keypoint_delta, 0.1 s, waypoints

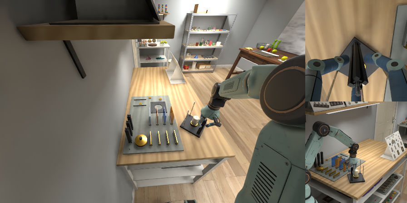R 320 530 389, -2 100 0, -86 -2 52, 32, tips 0 -23 146, 22 12 146, -20 12 146. Base. Head -5 41. Camera 657, 0 66 75, 100 0 0

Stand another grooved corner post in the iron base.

R499456500505500496493500501t500497500i501501500m496502500 B500500500 E502500
